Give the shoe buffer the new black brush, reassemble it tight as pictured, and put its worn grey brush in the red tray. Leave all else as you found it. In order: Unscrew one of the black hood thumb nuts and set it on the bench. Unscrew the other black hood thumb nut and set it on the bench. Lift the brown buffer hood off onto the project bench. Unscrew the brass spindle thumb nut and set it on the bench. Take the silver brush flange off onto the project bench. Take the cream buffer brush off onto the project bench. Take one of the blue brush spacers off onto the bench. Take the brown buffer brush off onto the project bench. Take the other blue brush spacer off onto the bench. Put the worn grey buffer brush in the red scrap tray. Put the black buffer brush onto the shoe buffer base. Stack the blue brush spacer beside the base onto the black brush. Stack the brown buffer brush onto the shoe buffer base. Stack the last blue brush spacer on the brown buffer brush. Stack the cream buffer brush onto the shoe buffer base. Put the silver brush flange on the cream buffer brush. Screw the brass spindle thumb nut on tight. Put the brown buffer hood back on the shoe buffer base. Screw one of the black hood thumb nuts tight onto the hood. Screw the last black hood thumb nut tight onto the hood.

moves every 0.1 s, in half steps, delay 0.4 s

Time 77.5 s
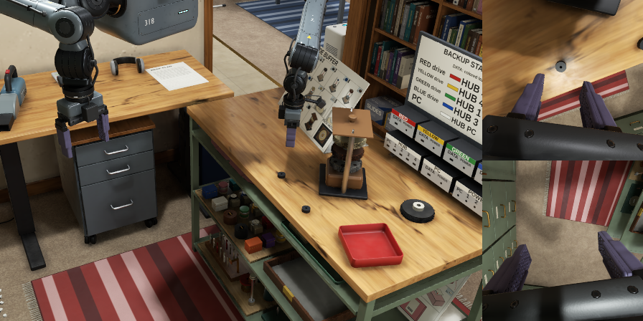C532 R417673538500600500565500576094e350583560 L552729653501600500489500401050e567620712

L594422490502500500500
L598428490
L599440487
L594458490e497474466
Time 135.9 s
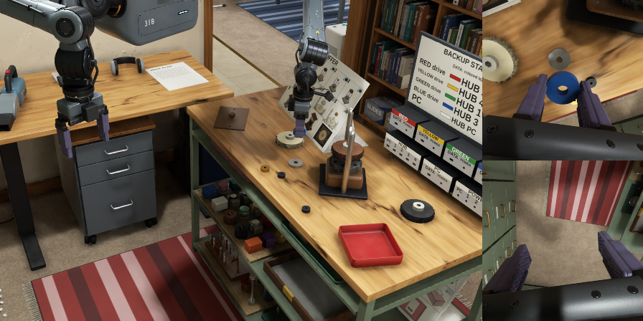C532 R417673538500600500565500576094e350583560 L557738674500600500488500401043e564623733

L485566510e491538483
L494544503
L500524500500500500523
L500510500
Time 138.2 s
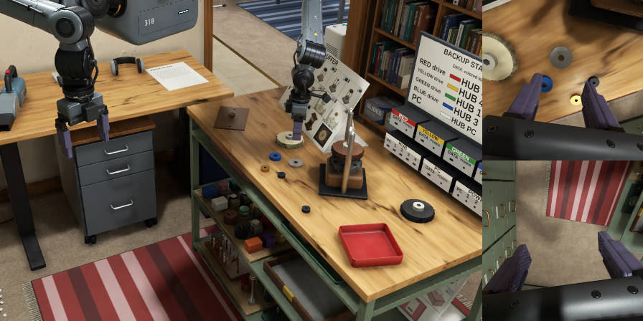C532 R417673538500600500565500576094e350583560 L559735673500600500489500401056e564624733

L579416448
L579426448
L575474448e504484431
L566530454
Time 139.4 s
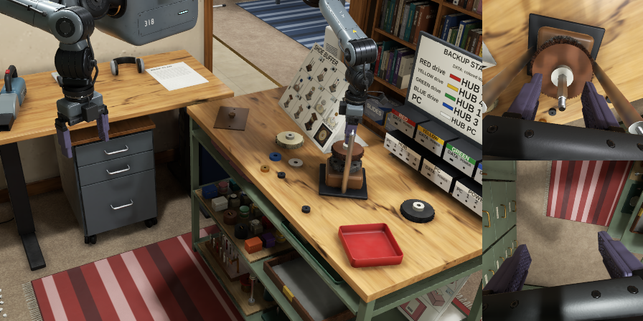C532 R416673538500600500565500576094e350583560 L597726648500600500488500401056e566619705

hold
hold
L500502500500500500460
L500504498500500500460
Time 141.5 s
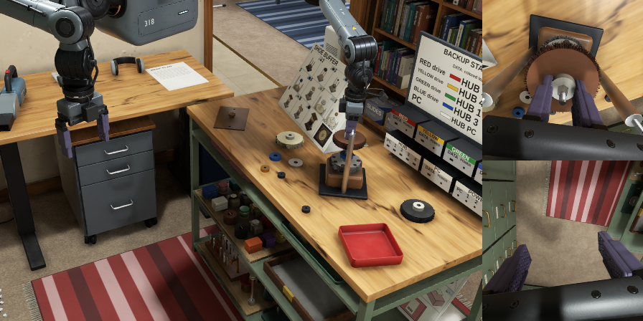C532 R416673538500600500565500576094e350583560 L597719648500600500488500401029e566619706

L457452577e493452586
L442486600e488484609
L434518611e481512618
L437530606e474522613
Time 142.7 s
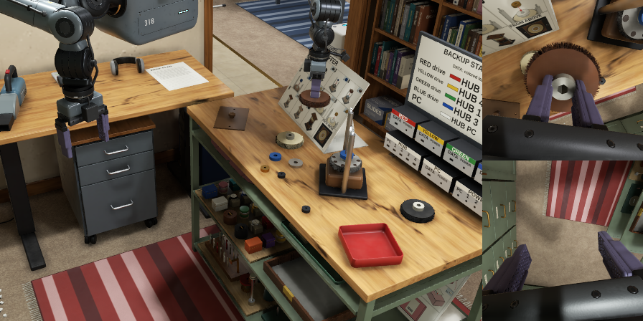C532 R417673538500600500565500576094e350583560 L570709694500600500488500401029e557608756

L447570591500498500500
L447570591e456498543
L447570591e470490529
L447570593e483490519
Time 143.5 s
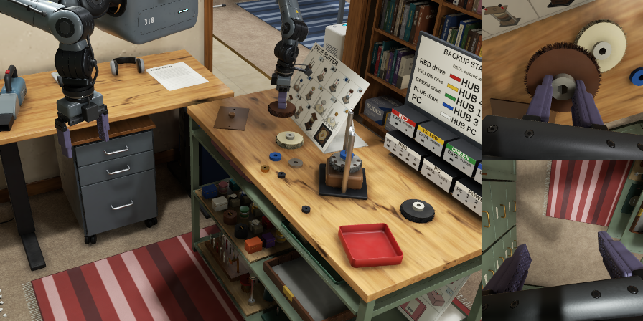C532 R417673538500600500565500576094e350582560 L546741734500600500489500401029e536614781

L497548505
L498532500500500500527
L500514500
L500504500
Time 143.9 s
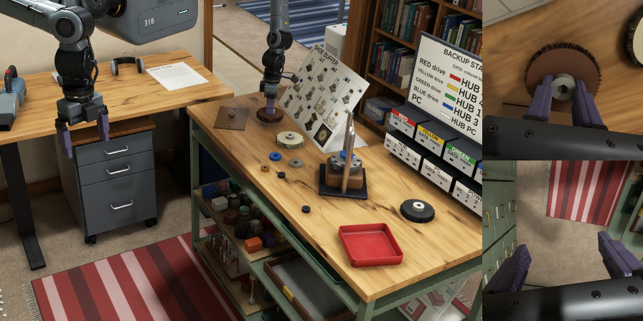C532 R416673538500600500565500576094e350583560 L537756749500600500489500401029e537615779

hold
hold
hold
hold
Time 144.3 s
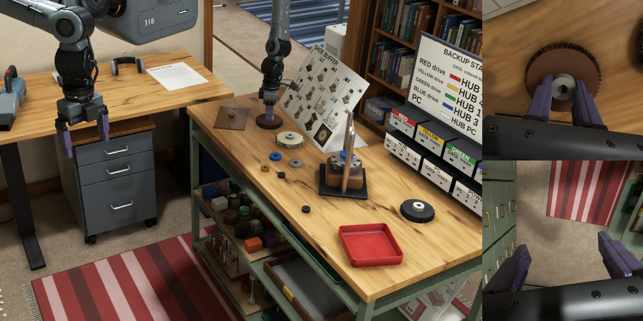C532 R417673538500600500565500576094e350583560 L537763749500600500489500401029e542621775

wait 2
L502476498500500500510
L505448491500500498500
L522430468499500494500
L538426440499500490500
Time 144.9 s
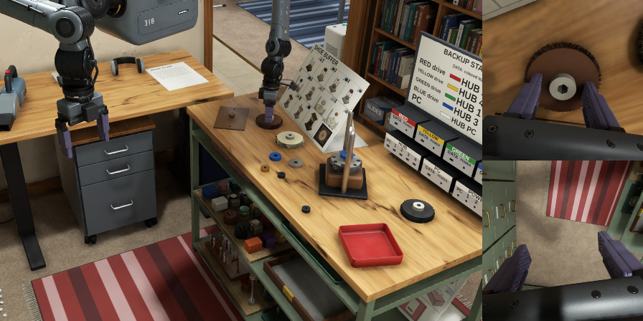C532 R417673538500600500565500576094e350583560 L537763749500600500489500401056e542621775

L554432413498500484500
L560440402499500482500
L564444398499500482500
L563444396497500482500
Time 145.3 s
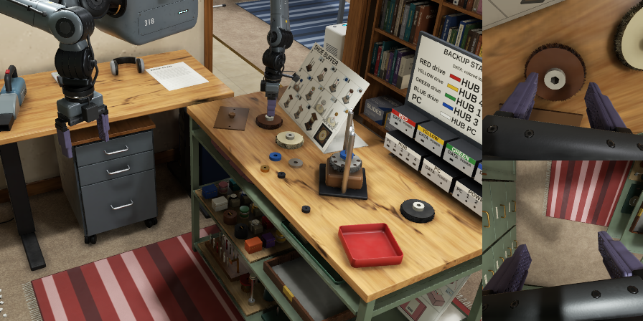C532 R416673538500600500565500576094e350583560 L540751744503600499489500401066e537615780

L562444398497500482500
L562444398497502482500
L564444398497502480500
L564444398499500480500
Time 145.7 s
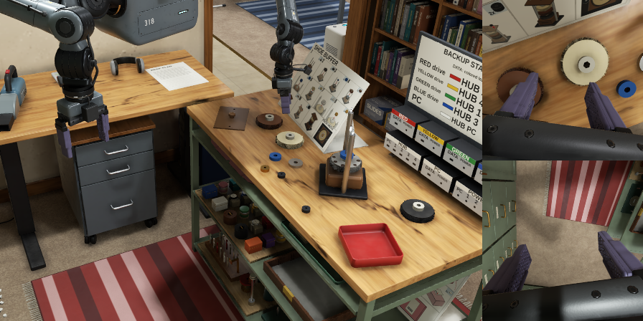C532 R417673538500600500565500576094e350583560 L553737723517599498489500401066e538614779

L562444398499500482500
L562442398497500482500
L562442398497500482500e548504414
L562442398499500480500e549494408
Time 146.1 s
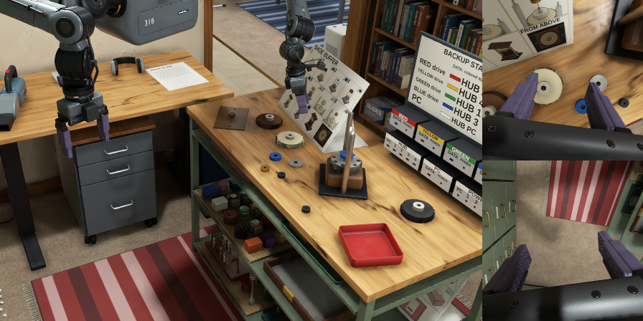C532 R417673538500600500565500576094e350583560 L567725701531595496488500401066e547618770

L564442398499500480500e540492403
L562446398497500482500e531492406
L563460396497500480500e524498403
L560484400497500480500e516506407
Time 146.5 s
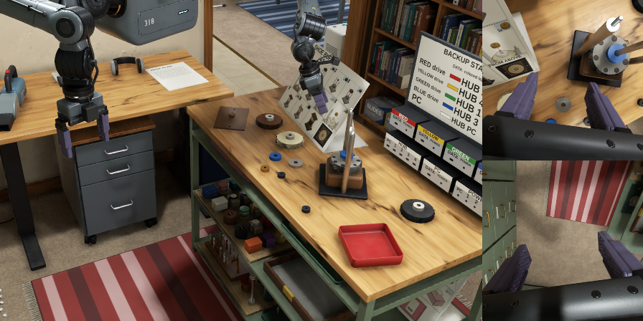C532 R416673538500600500565500576094e350583560 L581712678543590494488500401066e558621753

L542540427498500486500e506532432
L521596465499500492500
L505626491
L500624500500502498500
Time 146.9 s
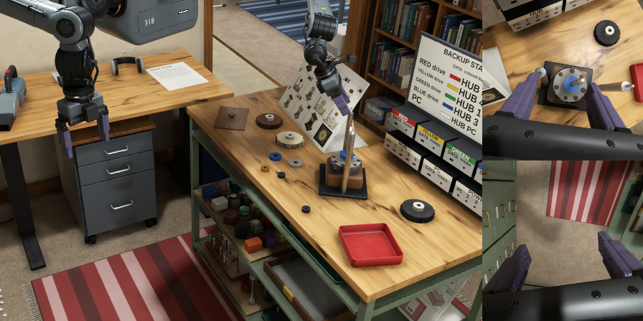C532 R417673538500600500565500576094e350583560 L595702655556582493488500401066e565619732

L499606504500502498500
L499582506
L499556504
L498534502
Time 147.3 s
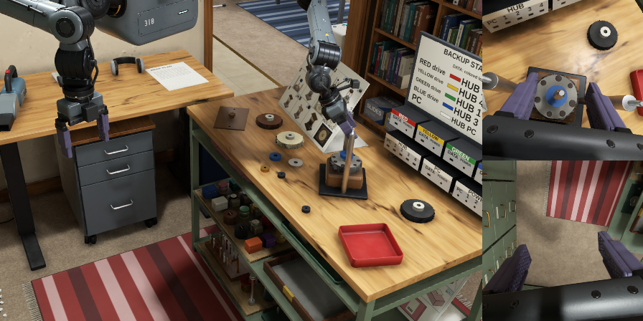C532 R416673538500600500565500576094e350583560 L600722647560580493489500401066e565628720

L498516502
hold
hold
hold
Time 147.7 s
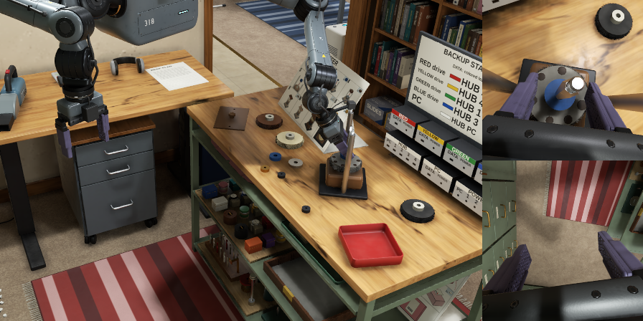C532 R417673538500600500565500576094e350583560 L600737648561579493488500401066e563636717

L502502502500500500460
L502502502500500500460
L500502500500500500460
L500500500
L500500500500500500460
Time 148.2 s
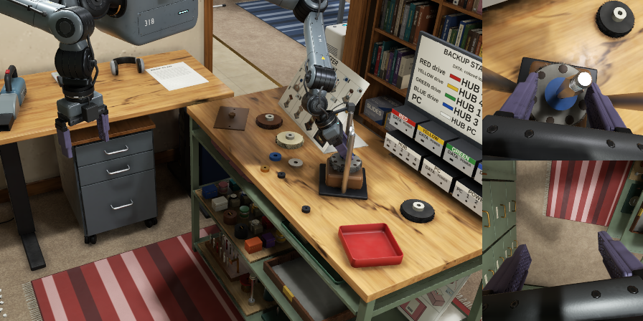C532 R417673538500600500565500576094e350583560 L600739648561579493488500401066e563637716

L500500500500500500490
L500500500500500500490
L500500500500500500490
hold
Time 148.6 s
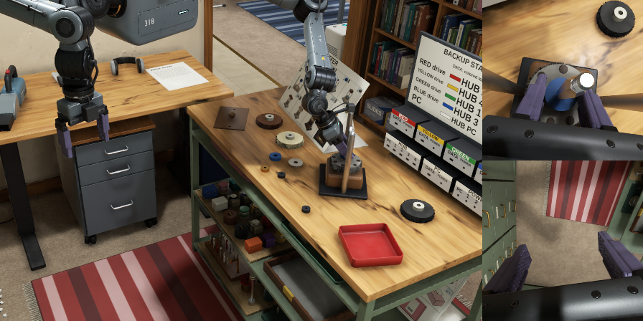C532 R417673538500600500565500576094e350583560 L600739648561579493488500401043e563637716

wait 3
L500472500
L500440500e508472515
L502412500e511460519
L502396500e511456521
L500388500e511454519
L495392497
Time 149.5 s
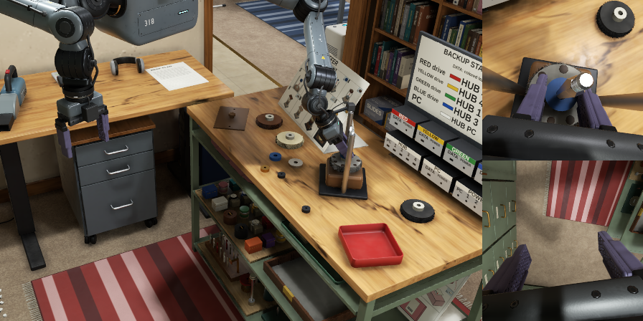C532 R416673538500600500565500576094e350583560 L600737648561579493488500401043e563636717

L467418483
L436458467e506482447
L423520459e501488415
L425576461e492514406
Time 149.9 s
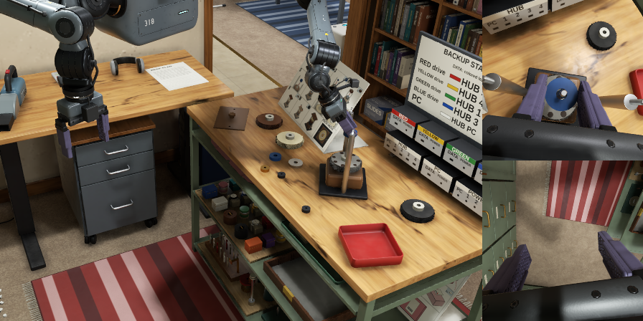C532 R417673538500600500565500576094e350583560 L600715648561579492487500401043e565627722

L432608466500498500500e484548419
L439618471e474566433
L443622472e468578450
L444624474
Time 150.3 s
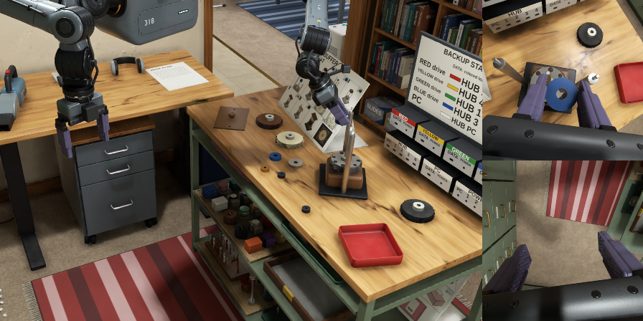C532 R417673538500600500565500576094e350583560 L589706642561579492488500401043e566622712

L444624474
L449620473
L465604481
L480584491
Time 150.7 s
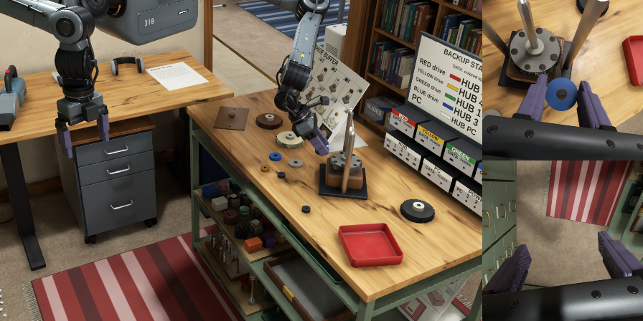C532 R417673538500600500565500576094e350583560 L575731635561579493489500401043e561636697

L494556499
L500534500500500500523
L502518500
hold
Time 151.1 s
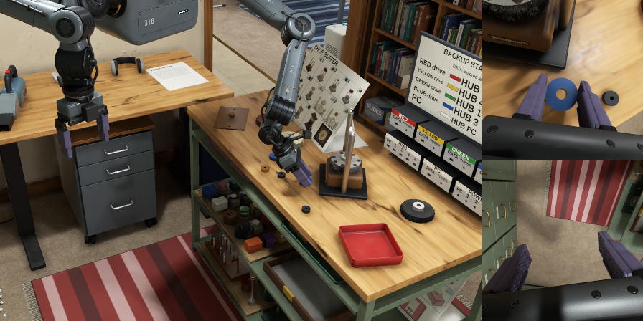C532 R416673538500600500565500576094e350583560 L565757630561579493489500401043e551651686

hold
hold
L500500500
hold
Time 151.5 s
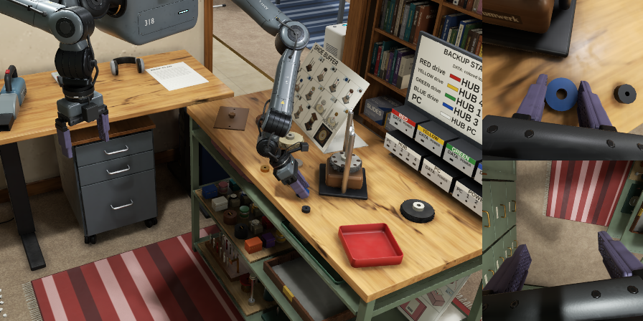C532 R417673538500600500565500576094e350583560 L564766629561579493489500401043e547655684

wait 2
L502472500500500502490
L504442501e526470514
L520412509e538454527
L531394516e547446542
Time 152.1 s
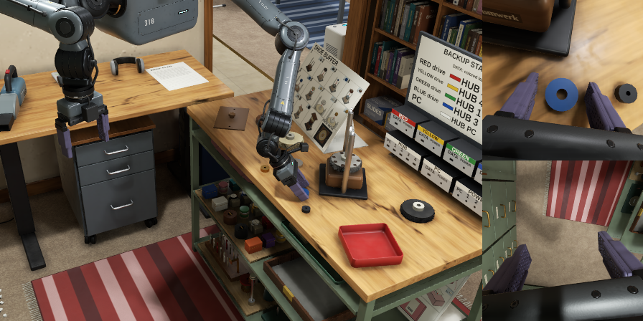C532 R417673538500600500565500576094e350583560 L564766629561579493489500401066e547655684

L546382522e546440550
L552378525e542436552
L554378526e538434553
L557380528e532434554
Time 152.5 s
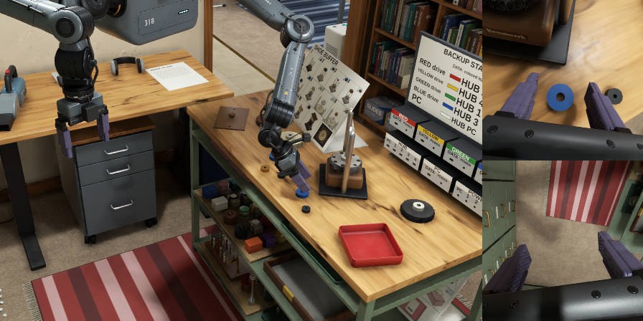C532 R416673538500600500565500576094e350583560 L566755630561579493489500401066e552649688

L557380528500500498500e526428551
L559384530e522422553
L577412539502500500500
L592452547
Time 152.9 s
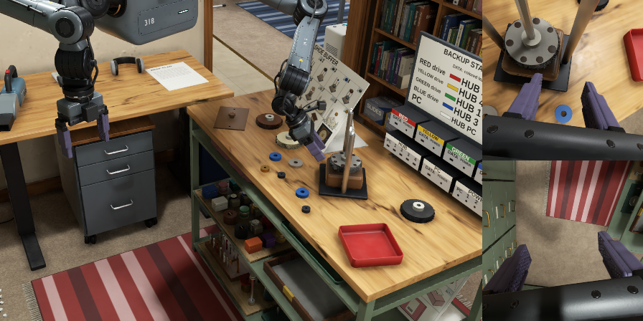C532 R417673538500600500565500576094e350583560 L576728635560579493488500401056e562635699

L570526536
L535594517
L509628505e494548489
L500630502
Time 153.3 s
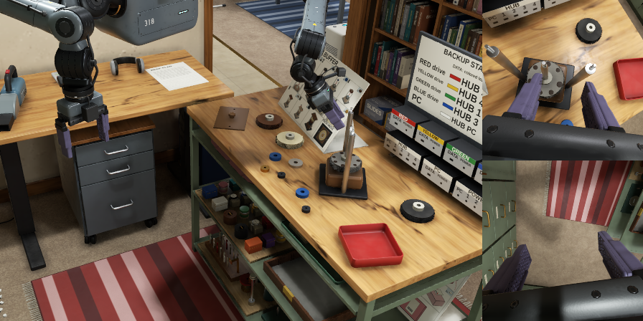C532 R417673538500600500565500576094e350583560 L590705643561579492488500401056e567620713

L498612500
L496588501
L498558498
L498536498
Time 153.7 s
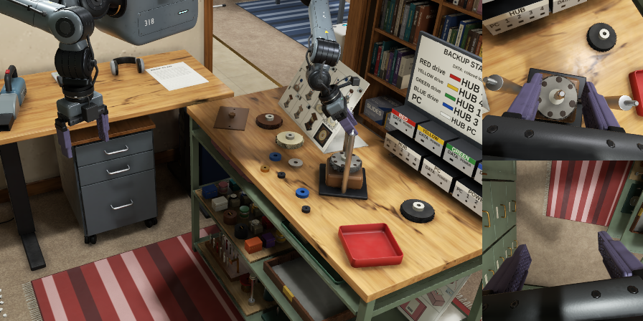C532 R416673538500600500565500576094e350583560 L600720648561579493488500401056e566625718

L500516500
L498506500
hold
hold
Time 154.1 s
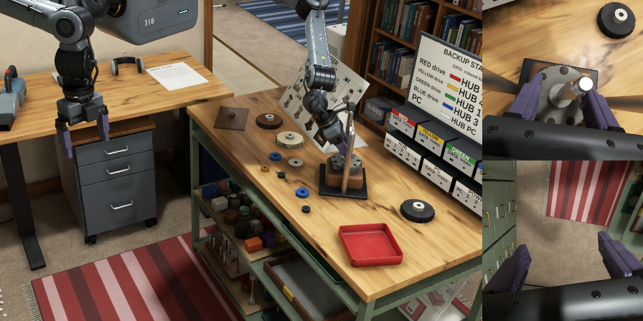C532 R417673538500600500565500576094e350583560 L600739648561579493488501401056e564634713

L498502498500500500460
L500502500500500500460
L500502500500500500460
hold
